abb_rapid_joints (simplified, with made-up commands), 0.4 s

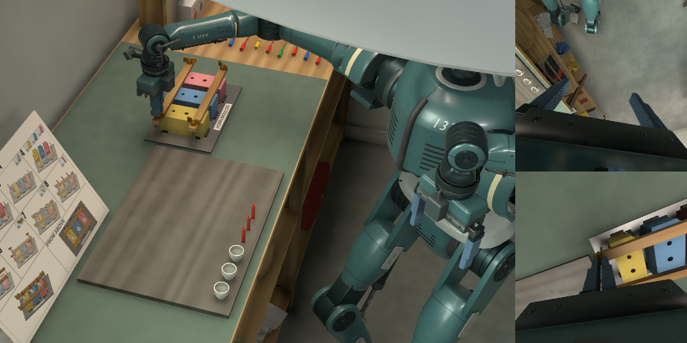R joints 61 81 -59 72 -95 91 48, 405 -605 97, 0 0 -100, -85 -53 0, 5. L joints -10 129 39 116 -44 92 -136, 323 263 345, 0 0 -100, 0 100 0, 110. Torso joints 401. Base. Camera 1153 849 1336, -44 -60 -66, -82 57 4
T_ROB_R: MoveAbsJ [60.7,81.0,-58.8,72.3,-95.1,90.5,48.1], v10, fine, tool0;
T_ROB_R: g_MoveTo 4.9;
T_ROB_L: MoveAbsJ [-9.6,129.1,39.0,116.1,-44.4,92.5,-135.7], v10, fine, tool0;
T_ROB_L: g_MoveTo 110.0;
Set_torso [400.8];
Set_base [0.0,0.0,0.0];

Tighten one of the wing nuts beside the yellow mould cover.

T_ROB_R: MoveAbsJ [60.7,81.0,-58.8,72.3,-95.1,90.5,49.1], v10, fine, tool0;
T_ROB_R: g_MoveTo 17.0;
Set_base [-0.1,0.0,0.0];
